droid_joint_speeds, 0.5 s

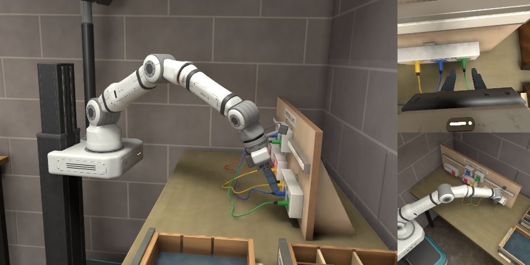R joints 31 57 57 21 47 -48, 762 -359 115, 43 4 -90, 10 -100 1, 37. Torso joints 515. Base. Camera 730 -1375 476, -18 96 -21, 98 19 2

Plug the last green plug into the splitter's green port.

[0.09, -0.36, 0.39, 0.04, 0.00, -0.11, 0.56, 0.000, 0.000, 0.000, 0.000]
